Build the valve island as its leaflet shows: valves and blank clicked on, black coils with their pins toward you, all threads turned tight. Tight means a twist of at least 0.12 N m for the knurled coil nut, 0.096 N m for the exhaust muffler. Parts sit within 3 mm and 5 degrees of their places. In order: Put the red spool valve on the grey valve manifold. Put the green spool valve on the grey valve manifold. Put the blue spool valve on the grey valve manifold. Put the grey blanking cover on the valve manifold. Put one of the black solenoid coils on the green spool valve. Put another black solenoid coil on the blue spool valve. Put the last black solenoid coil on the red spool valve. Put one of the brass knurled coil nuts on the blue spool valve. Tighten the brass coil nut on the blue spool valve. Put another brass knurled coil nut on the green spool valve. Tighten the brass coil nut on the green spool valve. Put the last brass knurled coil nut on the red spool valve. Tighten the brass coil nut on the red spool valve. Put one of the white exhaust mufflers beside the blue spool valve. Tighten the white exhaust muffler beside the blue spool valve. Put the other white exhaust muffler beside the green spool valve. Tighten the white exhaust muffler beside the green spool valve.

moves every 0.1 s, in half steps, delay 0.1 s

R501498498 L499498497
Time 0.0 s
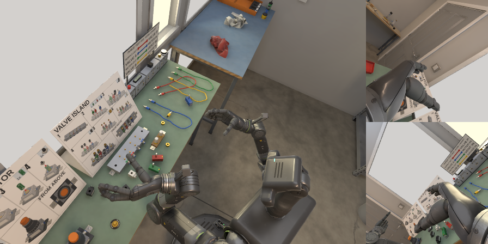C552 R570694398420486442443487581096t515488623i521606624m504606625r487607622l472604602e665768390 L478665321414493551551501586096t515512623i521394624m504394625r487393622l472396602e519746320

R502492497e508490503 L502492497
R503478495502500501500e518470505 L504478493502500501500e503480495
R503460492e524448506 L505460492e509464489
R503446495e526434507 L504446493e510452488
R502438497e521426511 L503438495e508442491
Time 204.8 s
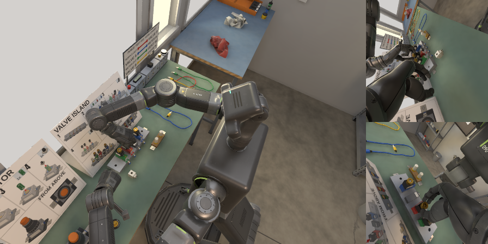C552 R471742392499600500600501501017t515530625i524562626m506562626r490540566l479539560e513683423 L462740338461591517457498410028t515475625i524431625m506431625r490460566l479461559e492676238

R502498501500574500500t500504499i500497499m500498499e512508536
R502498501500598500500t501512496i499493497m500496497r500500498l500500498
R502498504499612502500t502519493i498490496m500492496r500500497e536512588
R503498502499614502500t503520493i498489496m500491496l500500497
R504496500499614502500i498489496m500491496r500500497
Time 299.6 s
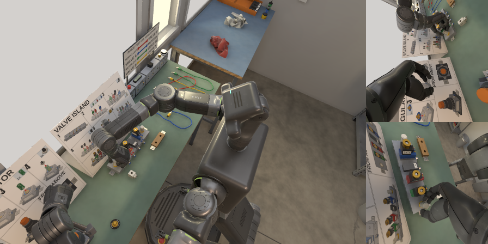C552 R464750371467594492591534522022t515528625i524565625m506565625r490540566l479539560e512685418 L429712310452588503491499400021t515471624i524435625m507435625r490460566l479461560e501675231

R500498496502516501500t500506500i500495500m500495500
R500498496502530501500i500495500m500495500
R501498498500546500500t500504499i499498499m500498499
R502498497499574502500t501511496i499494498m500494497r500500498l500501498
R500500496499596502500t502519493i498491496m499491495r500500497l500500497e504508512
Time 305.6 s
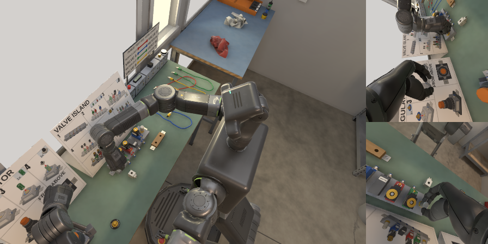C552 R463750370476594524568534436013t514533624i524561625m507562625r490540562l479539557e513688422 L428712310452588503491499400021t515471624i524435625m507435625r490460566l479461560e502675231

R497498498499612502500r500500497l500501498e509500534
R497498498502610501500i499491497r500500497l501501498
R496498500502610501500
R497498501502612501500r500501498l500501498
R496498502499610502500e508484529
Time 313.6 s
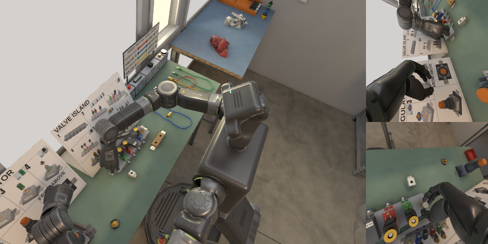C552 R463751370488594532535534413018t514530624i524563625m505563624r490542557l478542551e514690425 L429712310452588503491498400021t515471624i524435625m507435625r490460566l479461560e502675231

R507498504500386500500e487486461
R506498506500386500500e490486465
R505498508500386500500e492490468
R505496508500388500500e495488478
R503498507500406500500e495490482
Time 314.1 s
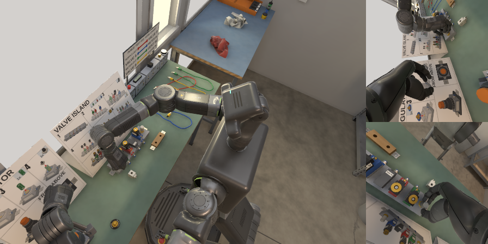C552 R463751370467594507592534481018t514530624i524563625m505563624r490542557l478542551e512687418 L429712310452588503491499400021t515471624i524435625m507435625r490460566l479461560e502675231

R502498504500430500500t501501501i500500501m501499501r500498509l501497509
R501498503t501503501i500498501m501497501
R502498501500498500500t501504501i500497501
R502498501500526500500t500505500i500495500m501500500
R501500498500546500500t501507498i499497499m500496498r500501500
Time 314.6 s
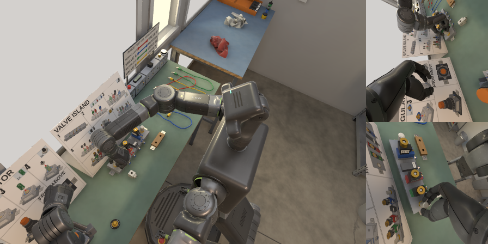C552 R464750370466594495593534516016t515531625i524562626m506562626r490540565l479539559e512686417 L429712310452588503491499400021t515471624i524435625m507435625r490460566l479461560e502675231

R499500497500574500500t502515494i498494497m500492496r500500498l500500497
R500500496500596500500i498494497r500500497l501500497e502508508
R498498496500608500500t502516495i499492497m499490496r500500497
R498498496500610500500t502517495i499491498m499489496r500500497l501501497
R498498496501610503500t503519494m499488496r500500497e508506532
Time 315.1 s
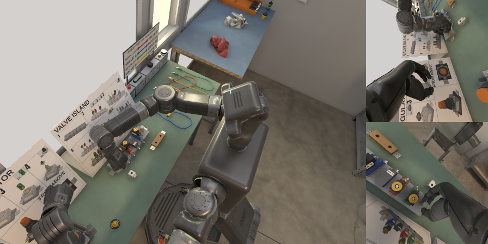C552 R463751370472594519580533450013t515533624i524561625m506562625r490540563l479539557e513689420 L429712310452588503491499400021t515471624i524435625m507435625r490460566l479461560e502675231

R497498498501610503500t502515495i498493498m500491497l500500498
R496498500501610503500r500500497l500500498
R496498500500612500500t502517494i498493497l500500498e510498533
R497498501500612500500t501515495r500501497l500501498
R496498502500612500500
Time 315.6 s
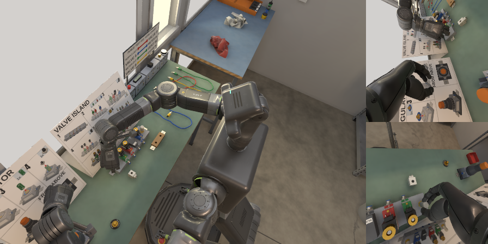C552 R463751370500594534505534406013t515533624i524561625m506561625r490540558l479540553e516689429 L429712310452588503491499400021t515471624i524435625m507435625r490460566l479461560e502675231

R496498502502612501500l500501499e509486527
R498498503502610501500
R498498503500610500500t501516495i499493498r500501499l500501499
R498498503500612500500e500484507
R500498504500612500500t502518494i498493498r499502499
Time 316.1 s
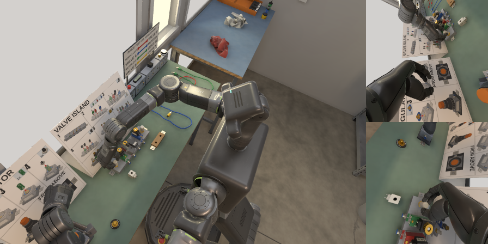C552 R463751371529594518420534450013t515532624i524560625m506560625r490541556l478542551e517686435 L429712310452588503491498400021t515471624i524435625m507435625r490460566l479461560e502675231

R500498504500612500500t503521493i498492498m500490496
R501498506501612498500t505523492m500489495e492492483
R503498507501610498500
R503498507501592498500t509523492m499488495
R504498505501572498500t511522492m499487494
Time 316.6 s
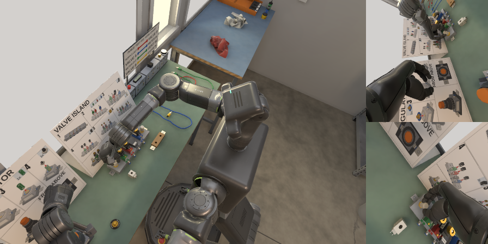C552 R463751371532594490410534526012t508533624i524558625m507562626r490543556l478542551e516685433 L429712310452588503491499400021t515471624i524435625m507435625r490460566l479461560e502675231

R503498502501542498500
Rt514522492
hold
Rt515522492i498493497
hold
Rt508511497i499496498m499494497
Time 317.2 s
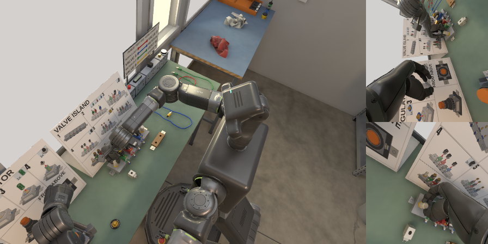C552 R463751371529594482419533548011t508534623i524558625m507560625r490543556l478542551e516686432 L429712310452588503491499400021t515471624i524435625m507435625r490460566l479461560e502675231

Rt499500500i500500501m500500501
Rt500499500i500501500m500501500
Rt501498500i500502500m500502500
Rt502498500i500502500m500503500
Rt502498500i500503500m500504500
Rt504495500i500506500m500506500r500500503l501498502
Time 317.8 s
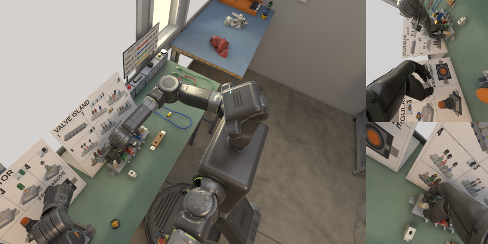C552 R463751370529594482419534548017t508530624i524561625m507563625r490543556l478542551e516686431 L429712310452588503491499400021t515471624i524435625m507435625r490460566l479461560e502675231

Rt506496501m500504500r500499504l501497504
Rr500498507l501498507
Rt504500501l500499507
R502498501500492500500i499501500r500501503l500499504
R502498501500478500500r500500502l500500502
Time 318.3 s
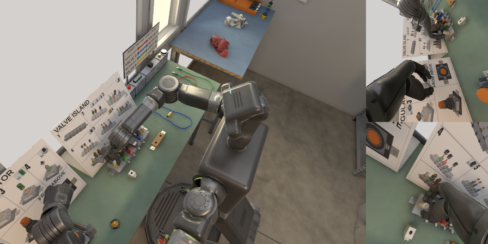C552 R463751370530594483418534546026t514526625i524566625m507567625r490541563l478539559e516686431 L429712310452588503491498400021t515471624i524435625m507435625r490460566l479461560e502675231

R501498498500454500500r500500502e501492506
R502498494500422500500r500499502
R502498494499400502500
R503498495499392502500
R505498496499392502500e503500507
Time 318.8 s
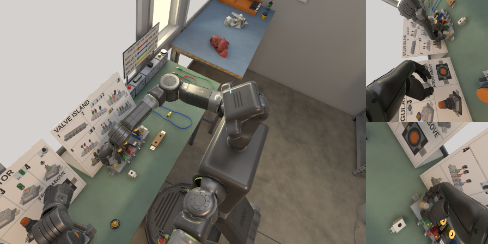C552 R463751370534594505407534486025t514527625i523567625m507567625r490540566l478539560e517685434 L429712310452588503491499400021t515471624i524435625m507435625r490460566l479461560e502675231

R506498494500390500500
R507496497500392500500
R508498495500390500500
R507498500499400502500
R507498500497418501500
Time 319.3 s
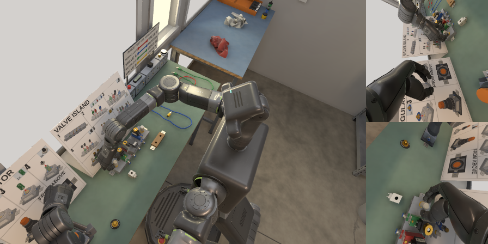C552 R463751370517594530455534417025t514527625i523567625m507567625r490540566l478539560e517688433 L429712310452588503491499400021t515471624i524435625m507435625r490460566l479461560e502675231

R504498500500446500500
R504498500500474500500
hold
hold
R502498501500500500500
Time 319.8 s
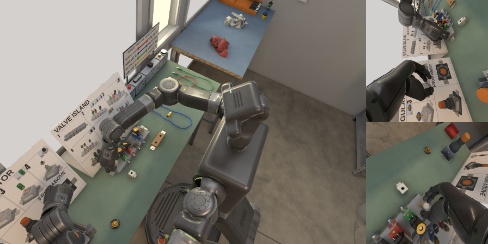C552 R464751370509594533477534409025t514527625i523567625m507567625r490540566l478539560e517689431 L429712310452588503491498400021t515471624i524435625m507435625r490460566l479461560e502675231

hold
hold
Rt501504500i500499501m500497500
R503496502501500503500t501507500i500497501m500495500
Ri500496500m500495500
R502498501500502500500t500501500i500493500m500494500
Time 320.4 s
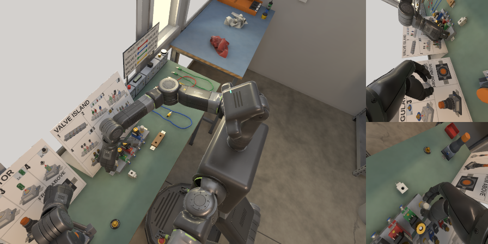C552 R464751370508594533476534409018t515531625i523564626m507563626r490540566l478539560e517689432 L429712310452588503491499400021t515471624i524435625m507435625r490460566l479461560e502675231

R502498501500510500500i500494500m500494500e497492498
R502498501500522500500t500500499i500494499m500500499e500490504
R501498503500542500500t501510497i500498498m499497498
R500498504500562500500t502521494i499494497m499492496r500500498l501501498
R498498503502582501500t503524492i498492497m499489496r500500497
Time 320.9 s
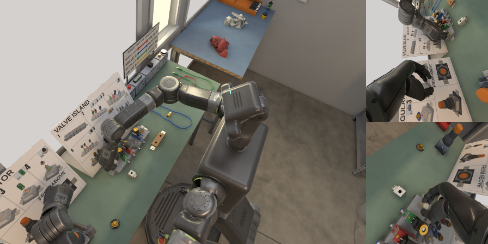C552 R463751370517594530453534419014t514532624i524559625m506562625r490540565l479539559e517687433 L429712310452588503491499400021t515471624i524435625m507435625r490460566l479461560e502675231

R497498505502596501500l501500497
R497498505500602500500t505522492m499487494r500500497l501500497e499482502
R496498507500602500500t509525491i498492497m499485493r500500497
R497498508500588500500t512527489i498491496m499483492l500500498
R500498504502568501500t513528488i498490496m500483492r500501497l500500498
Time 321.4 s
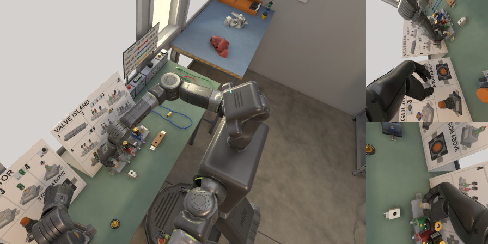C552 R463751370533594508409534478011t508534624i523557624m506562625r490540561l479539555e517684435 L429712310452588503491499400021t515471624i524435625m507435625r490460566l479461560e502675231

R500496504503540499500t515528488l500500498
Rr500501497l500501498
hold
Rt517528488r500501498l500501498
hold
Rt510515496i499495498m499491496
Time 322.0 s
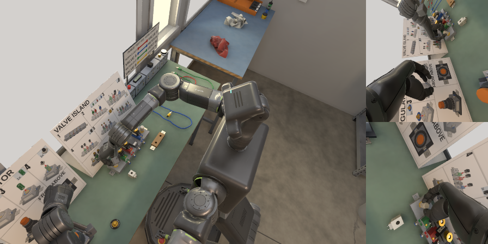C552 R463751370534594503406534494011t508534624i524557624m507563626r490542557l478541551e517684434 L429712310452588503491499400021t515471624i524435625m507435625r490460566l479461560e502675231

R502498501t499500500i500499500m500499500r500499501l500500501
Rt500499500i500501500m500501500
Rt500499500i500502500m500502500
Rt501499500i500503500m500503500
Rt501498500i500503500m500504500
Rt501497500i499503500m500502500
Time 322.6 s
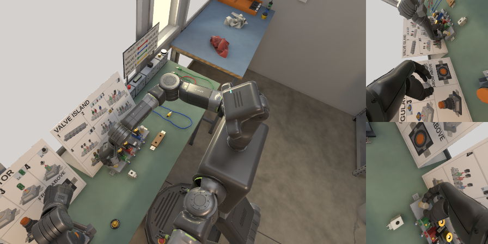C552 R463751370534594503406534494017t507531624i525560624m507566626r490541558l478541552e517684434 L429712310452588503491498400021t515471624i524435625m507435625r490460566l479461560e502675231

hold
Rt503498500m500499500r500500502l501499502
Rt505499501i500502501m499499500r500498503l501498503
R502488501t506500501i500502501r500499505l501498503
R502472501m499499500r500500504l501499503
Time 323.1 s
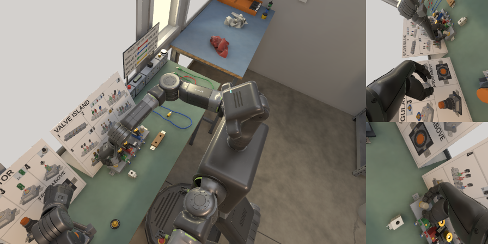C552 R463750370534594503406535494022t512528624i524564625m507566626r490539561l479539555e517684434 L429712310452588503491499400021t515471624i524435625m507435625r490460566l479461560e502675231

R503450502t503501500i500501500r500501503l500500502
R504428500499500502500r500501503l500500502e498458506
R503408502500500504500t501496500i500505500m500504500r500500502l500500502e502446511
R506390506499500509500t501490500i500511500m500510500r500500502e506436516
R511382512498500518500t501486500i500514500m500513500
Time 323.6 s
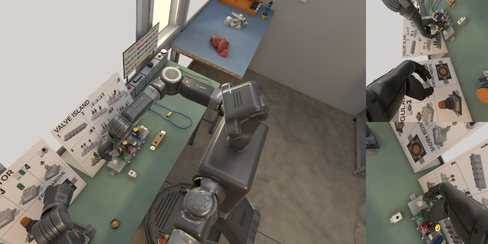C552 R463729371530595502405530494034t515522625i524572625m506572626r490540565l479538559e517673437 L428712310452588503491499400021t515471624i524435625m507435625r490460566l479461560e502675231

R517380521495500533500l500501501
R524400532494500553500
R531436544492500571500
R536470547489500579500
R536494544489500576500
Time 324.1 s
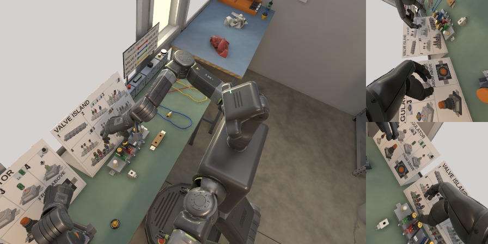C552 R468711380477597497403477494050t515514625i524579625m506579626r490540566l479539559e530666456 L429712310452588503491499400021t515471624i524435625m507435625r490460566l479461560e502675231

R530506534492500564500
R522514521495500544500
R512514510495500526500
hold
hold
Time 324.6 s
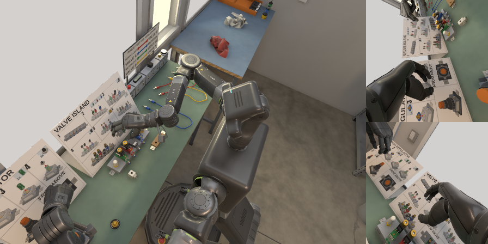C552 R470713383451587493413451496050t515514625i524579625m506579626r490540566l479539560e538678464 L429712310452588503491499400021t515471624i524435625m507435625r490460566l479461560e502675231

hold
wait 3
R501500503
hold
hold
hold
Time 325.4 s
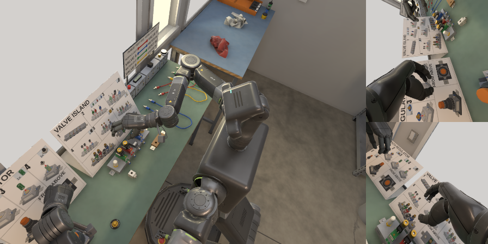C552 R470713384451587493413451496050t515514625i524579625m506579626r490540566l479539560e538678465 L429712310452588503491499400021t515471624i524435625m507435625r490460566l479461560e502675231

hold
hold
hold
hold
hold
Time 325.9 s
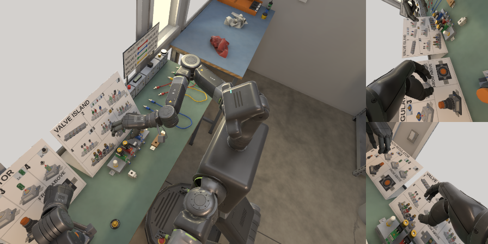C552 R470713384451587493413451496050t515514625i524579625m506579626r490540566l479539560e538678465 L429712310452588503491499400021t515471624i524435625m507435625r490460566l479461560e502675231

done
